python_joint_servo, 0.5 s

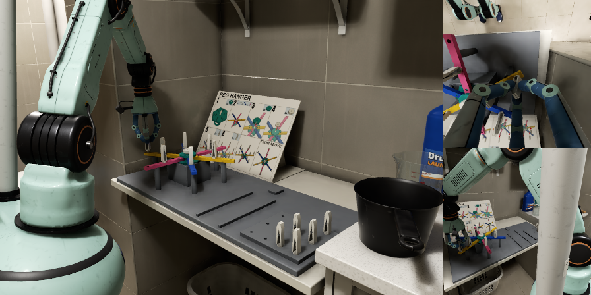R joints -41 25 96 -8 54 -11, 371 324 149, -1 -3 -100, 54 84 -3, 8, tips 0 -13 146, 9 5 145, -11 6 146. Torso joints 257. Base. Camera -288 -783 479, 65 71 -28, 73 -68 -2
arm.servo_j([-0.719, 0.428, 1.684, -0.147, 0.949, -0.194])
arm.gripper.move(0.008)
arm.move_thumb(0.000, -0.013, 0.146)
arm.move_index(0.009, 0.005, 0.145)
arm.move_middle(-0.011, 0.006, 0.146)
torso.move(0.257)
base.move(0.000, 0.000, 0.000)

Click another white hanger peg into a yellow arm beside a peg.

arm.servo_j([-0.717, 0.443, 1.692, -0.148, 0.927, -0.192])
arm.gripper.move(0.000)
arm.move_thumb(-0.001, 0.003, 0.137)
arm.move_index(-0.003, -0.002, 0.137)
arm.move_middle(0.006, -0.009, 0.133)
